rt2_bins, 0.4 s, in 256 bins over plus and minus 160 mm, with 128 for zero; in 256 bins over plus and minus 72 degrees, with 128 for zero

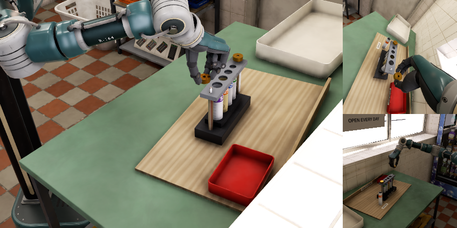R 585 -423 234, -1 0 -100, 74 67 -1, 20, tips 15 30 124, 24 65 125, 7 65 124, -10 43 56, -22 42 51. Base. Camera 530 -1220 748, -3 79 -61, 100 -1 -5

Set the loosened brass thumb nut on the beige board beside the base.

0 120 114 110 128 129 117 241 128 128 128 128 128 128 128 128 128 128 128 128 128 128 128 128 128 128
